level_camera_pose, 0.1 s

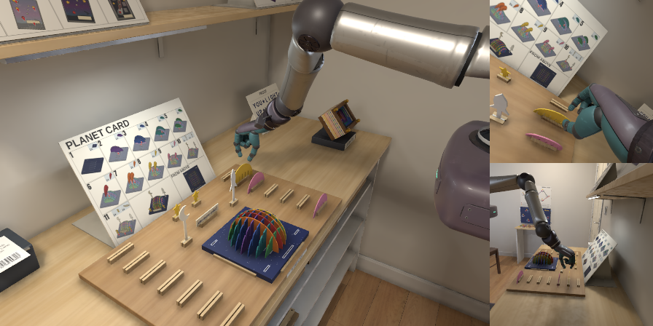R 7 511 996, -9 100 4, -82 -9 57, 11, tips 15 29 124, 15 65 125, 6 43 74, -10 40 66, -21 39 60. Base. Camera 632, 1 48 88, 100 -1 0
R502628499491600504418491557011t500500500i500500500m500500500r500500500l500500500 B500500500

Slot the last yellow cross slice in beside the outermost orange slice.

R501633502491599506423490563010m500500499
